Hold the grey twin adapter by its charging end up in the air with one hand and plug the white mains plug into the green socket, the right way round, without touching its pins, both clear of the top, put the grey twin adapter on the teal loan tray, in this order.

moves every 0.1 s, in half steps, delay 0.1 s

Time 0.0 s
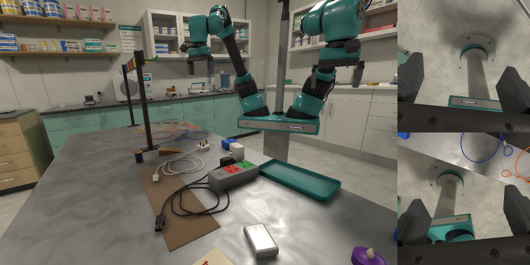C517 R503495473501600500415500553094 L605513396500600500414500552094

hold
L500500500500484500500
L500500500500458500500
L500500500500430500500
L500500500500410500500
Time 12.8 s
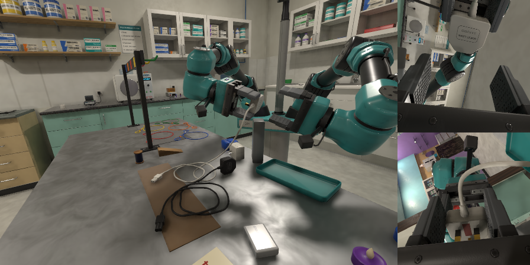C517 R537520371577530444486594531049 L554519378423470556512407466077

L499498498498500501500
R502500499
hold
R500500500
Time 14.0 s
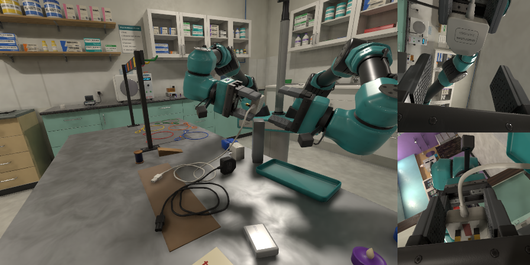C517 R537521370577530444486594531049 L553519377423470556513406469077

L462496505
L455494510501500502491
L460492512
L469492514
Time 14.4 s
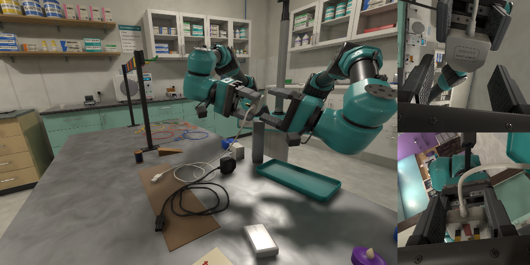C517 R537521370577530444486594531049 L546518379423469556514406468066

L481494512
L490498507
hold
L498500501
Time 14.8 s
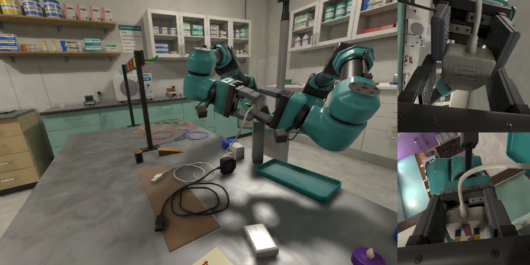C517 R537521370577530444486594531049 L541517381423469556515406468065

L500500500500500500460
L500500500500502500460
L500500500500502500460
L500500500500500500460
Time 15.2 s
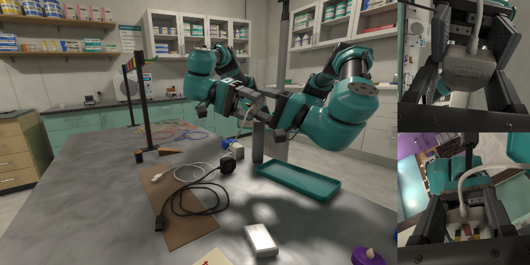C517 R537521370577530444486594531049 L541517381424469557515406468056

L500500500500500500490
L500500500500500500490
R500500500500500500517 L500500500500500500490
hold
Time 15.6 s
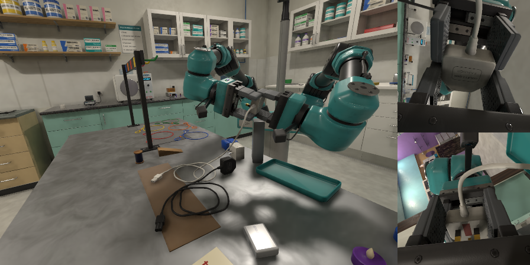C517 R537521370577530444486594531049 L541517381424469557515406468049

hold
hold
R498500501
R492496507
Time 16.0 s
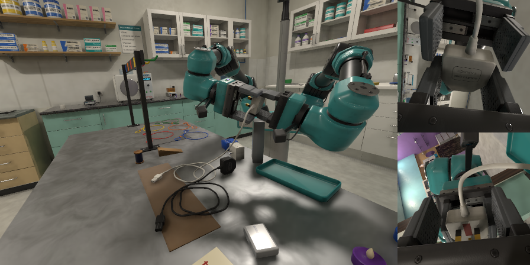C517 R537521370577530444486594531066 L541517381424469557514406468049

R481492514500500500505 L501502498
R466486525 L503502497
R459484536501500504503 L505502494498498499500
R466486538504496511500 L501502491493496496500
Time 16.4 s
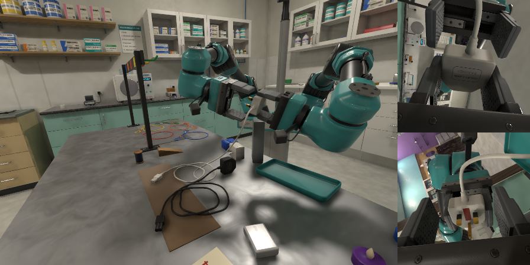C517 R531519374577530444486594531071 L541517381424469557514406468049

R481494535508492519500 L496504487488496493500
R497502530510490524500 L491504484481496491500
R507504529511488528500 L488504483478494490500
R511508528512486532500 L486504481478492488500
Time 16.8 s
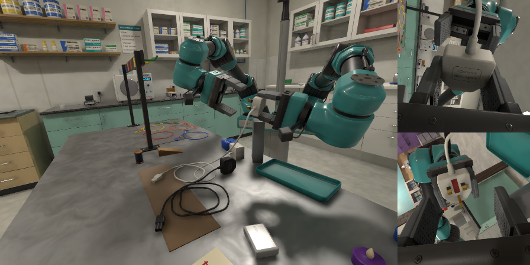C517 R528518382575545450470589535071 L540518378421480557510403480049

R513506528511486534500 L486504481478492488500
R513508528510486533500 L486504481476492489500
R513506528512486532500 L488504481476492489500
R511508528512488532500 L488504481478494488500
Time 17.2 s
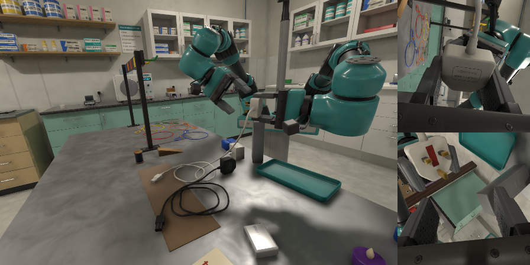C517 R531519388566565462446576537071 L537519373416497555502400498049

R515506527512488532500 L488506481478494488500
R518510526512488532500 L487508485480494489500
R524512522510486533500 L490508486483494491500
R527516521511486534500 L490508486483494493500
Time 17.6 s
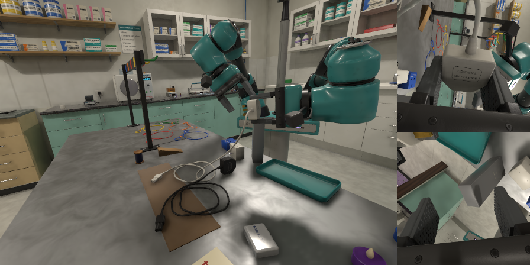C517 R534521394551582474426557537071 L535521370415512550494401514049

R529518518512488534497 L492508488483494493500
R531516518512488532500 L491510490486496494500
R531518518512486532500 L490510488486496494500
R531518518512488532500 L490510488485496492500
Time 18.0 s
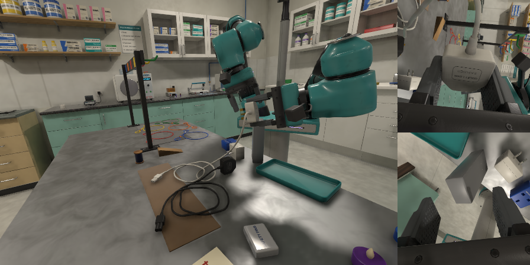C517 R540525398530594486412533533068 L532523367414523545488404525049

R533516519510488533500 L491508490485496492500
R529514518509488531500 L491510490485496492500
R526514515510488526500 L493508490488496493500
R518510511508492520500 L496504493491496497500
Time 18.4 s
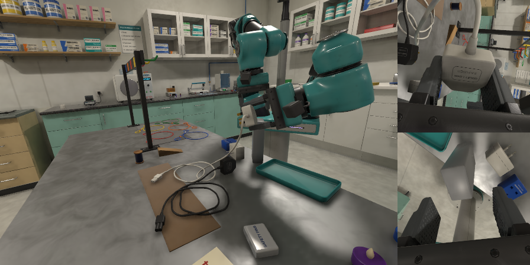C517 R547529402508600496404509526068 L531525365414532540482408535049

R513508509504494513500 L496504495493498498500
R506502505502498506500
hold
hold
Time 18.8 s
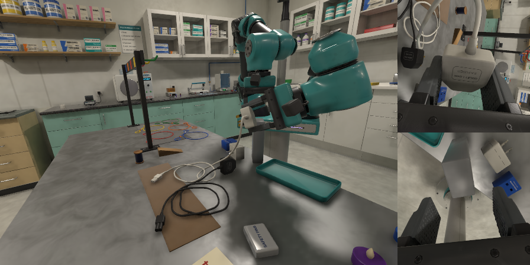C517 R549530404500600500403500523068 L530526364414535537480410538049

hold
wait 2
R498512492
R497528484500500500493
R495552478
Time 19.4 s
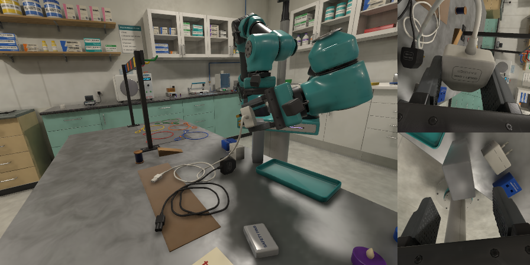C517 R549532402500600500403500523068 L530526364414535537480410538049

R494566479500500500488
R496568487
R500560494500500500497
R500540500
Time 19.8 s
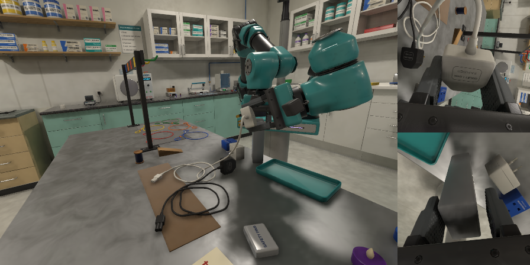C517 R548545399500600500403500523050 L530526364414535537480410538049

R500526500
hold
hold
R500498500498500501460
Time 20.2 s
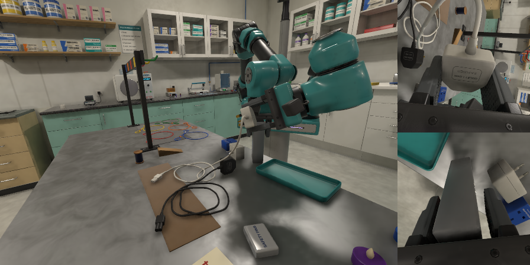C517 R548550399500600500403500523050 L530526364414535537480410538049

R500500500500500500460
R500500500500500500460
hold
R500498500
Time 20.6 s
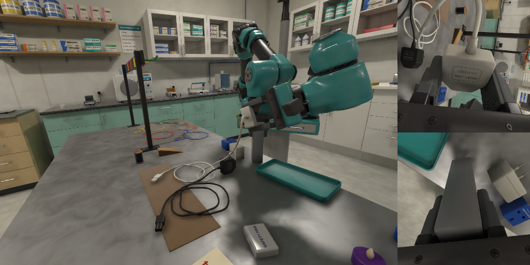C517 R548550399500600500403500523035 L530526364414535537480410538049

R500486500
R498472499
R489456491495500497500 L502502499498498499500
R480448483492502494500 L501502498495498497500
